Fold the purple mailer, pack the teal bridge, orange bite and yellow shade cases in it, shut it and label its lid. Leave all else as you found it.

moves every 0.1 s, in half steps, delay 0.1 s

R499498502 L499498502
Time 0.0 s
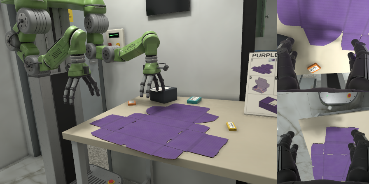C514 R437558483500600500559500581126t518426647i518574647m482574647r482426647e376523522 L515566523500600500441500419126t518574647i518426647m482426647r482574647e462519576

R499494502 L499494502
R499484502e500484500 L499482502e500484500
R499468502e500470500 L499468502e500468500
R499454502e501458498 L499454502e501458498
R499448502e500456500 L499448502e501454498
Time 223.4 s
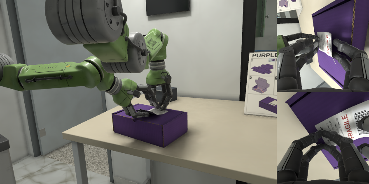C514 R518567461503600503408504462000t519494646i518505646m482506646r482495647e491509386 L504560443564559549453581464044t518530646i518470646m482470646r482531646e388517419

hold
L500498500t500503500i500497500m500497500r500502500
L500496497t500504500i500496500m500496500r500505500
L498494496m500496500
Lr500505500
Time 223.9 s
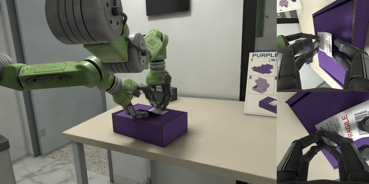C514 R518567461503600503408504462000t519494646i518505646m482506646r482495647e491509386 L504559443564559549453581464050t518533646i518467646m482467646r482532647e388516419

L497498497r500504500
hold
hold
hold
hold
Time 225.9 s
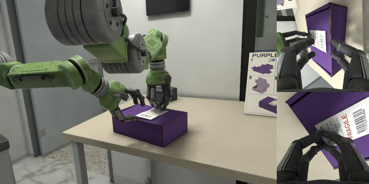C514 R518567461503600503408504462000t519494646i518505646m482506646r482495647e491510386 L493560431560562550453578459034t518524646i518475646m482475647r482526647e383515425

L457540495494490508500t500494499i500509498m500509498r500491498
R498506496e500500497 L461542496494490508500t500497500i500503500m500503500r500497500e491510511
R487506484e493508484 L482544500492486509500t500498500i500503500m500503500r500497500e496510505
R476506469e493508484 L505546507491484511500t500496499i500506499m500507499r500493499e528518479
R472508461499502502500e484512463 L517544511494488508500t501500500i500500501m500500501r500499500e521510484
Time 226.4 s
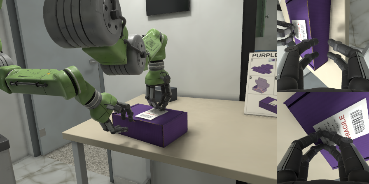C514 R517567459503600503408504462000t519494646i518504646m482506646r482495647e491510385 L484572431549570552453572449020t518519646i518482646m482482646r482519646e382517428

R471508460e490508478 L517538514t500497499i500504499m500504499r500496499e517514483
R471508460e482512462 L511524509t500501501i500497501m500497501r500503501e506508492
R468508460 L503512505r500502501e504506495
R468508460 L502502501m500497501
R470508461500502503500 L500498500
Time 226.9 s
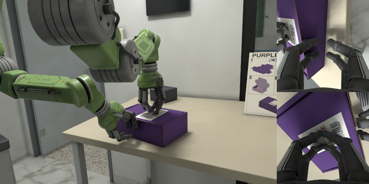C514 R509567450503600503407504463000t519493647i518504646m482506646r482495647e486513376 L487579434545572553453569446019t518518646i518483646m482483646r482517646e387520424

R471506463
R471506466
R482506477
R493506489
hold
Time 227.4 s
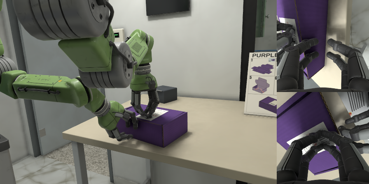C514 R503567443503600504407504464000t519493647i518504646m482506647r482495647e483514367 L487579434546572552453569446020t518518646i518482646m482483646r482518646e386520424

hold
R498482496 L495498493
R504458495499502502500m500487494 L491496489
R532442509503508503500t500503497i500495496m500495496r500505496 L492496491
R564444514507516504500t500489500i500511500m500510500r500489500 L495490496499500502500t500503500i500497500m500496500r500504500
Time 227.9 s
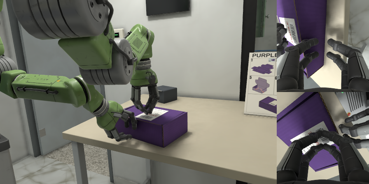C514 R504562443502600503406503465000t519493647i518504647m482506647r482495647e483513367 L486579433546572552453569446020t518518646i518482646m482483646r482518646e386520424

R582452501509520505500t500480500i500522500m500520500r500478500 L492458501494506508500t500509500i500491500m500491500r500509500
R589462478509520505500t500481501i500523501m500521501r500478501 L482424506490512515500t500510500i500490500m500490500r500510500
R587470458509520502500 L474410515489514517500
R584476450509520502500m500507500 L473412527487514518500
R581478448509518502500 L471426546487514518500
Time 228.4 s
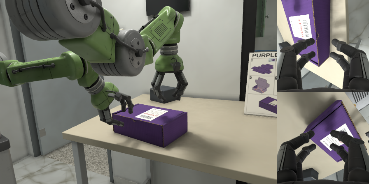C514 R527551439499599511402501483037t519473647i518527647m482527647r482473647e489508369 L481563435542580542441560445039t518528646i518473646m482473647r482527647e380515423

R583478447509518502500 L472442568487514518500
R585478449509520502500 L473456582487514518500
R578480453507518504500 L475464586489516519500
R549488470504512501500 L474466587489516519500
L474466587487514518500
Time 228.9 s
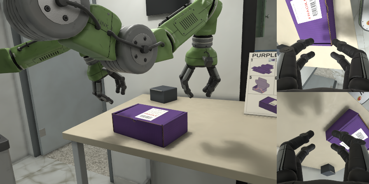C514 R549545426498598520400498499040t519472647i518528647m482528647r482472647e494507365 L474550454532591526425541449040t518528646i518472646m482472647r482528647e383510409

L472468589487514518500
L472470583490512518500
L482478550495508512500
L494490516499502504500
R498498496 L498498499
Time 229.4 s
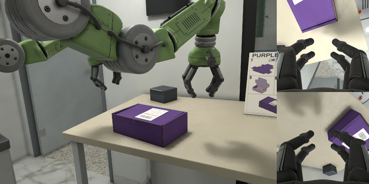C514 R549546426499598520400499500040t519472647i518528647m482528647r482472647e495507365 L468543473522596514415526454040t518528646i518472646m482472647r482528647e401507413

L498500496
hold
hold
hold
hold
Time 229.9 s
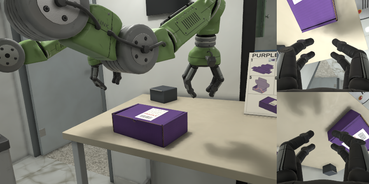C514 R549545426499598520400499500040t519472647i518528647m482528647r482472647e494506365 L468543473522596515415526454040t518528646i518472646m482472647r482528647e401507413

hold
hold
hold
hold
hold
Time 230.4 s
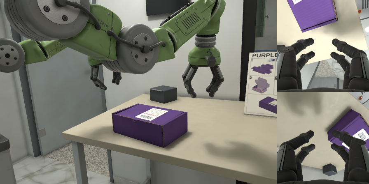C514 R549545426499598520400499500040t519472647i518528647m482528647r482472647e494506365 L468543473522596515415526454040t518528646i518472646m482472647r482528647e401507413

hold
hold
hold
hold
hold
